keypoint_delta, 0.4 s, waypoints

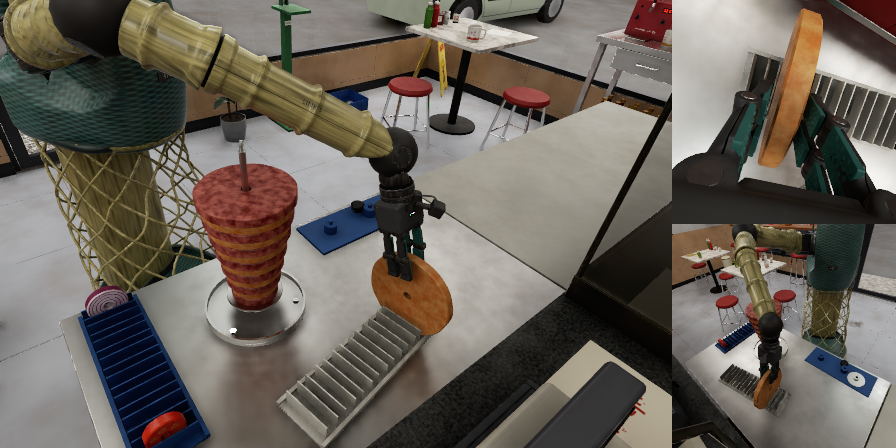R 166 574 633, 22 96 -19, -67 1 -74, 32. Camera 744, 3 60 80, 100 -5 0

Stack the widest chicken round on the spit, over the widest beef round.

R500499501488501485511501512
